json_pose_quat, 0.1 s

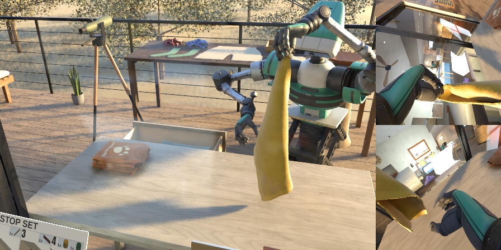R 531 -76 974, 41 83 -38, 90 -44 1, 44, tips 15 17 124, 21 76 125, 4 76 125, -13 77 122, -28 79 110. L 629 82 1382, 67 25 -70, -59 75 -30, 0, tips 15 -40 125, 21 -55 127, 3 -55 127, -12 -47 122, -27 -49 109. Base. Camera 1762 600 1733, -68 -58 -45, -63 77 -4
{"right": {"position": [0.531, -0.076, 0.974], "rotation": [0.293, -0.704, -0.441, -0.474], "gripper": 0.044, "thumb": [0.015, 0.017, 0.124], "index": [0.021, 0.076, 0.125], "middle": [0.004, 0.076, 0.125], "ring": [-0.013, 0.077, 0.122], "little": [-0.028, 0.079, 0.110]}, "left": {"position": [0.629, 0.082, 1.382], "rotation": [0.390, -0.351, 0.851, -0.014], "gripper": 0.000, "thumb": [0.015, -0.040, 0.125], "index": [0.021, -0.055, 0.127], "middle": [0.003, -0.055, 0.127], "ring": [-0.012, -0.047, 0.122], "little": [-0.027, -0.049, 0.109]}, "base": [0.000, 0.000, 0.000]}

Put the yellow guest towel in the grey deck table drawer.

{"right": {"position": [0.529, -0.072, 0.969], "rotation": [0.285, -0.707, -0.433, -0.480], "middle": [0.004, 0.075, 0.125], "little": [-0.028, 0.078, 0.109]}, "left": {"position": [0.630, 0.081, 1.382], "rotation": [0.383, -0.339, 0.859, -0.027], "thumb": [0.020, -0.080, 0.102], "index": [0.019, -0.029, 0.115], "middle": [0.005, -0.041, 0.119]}}
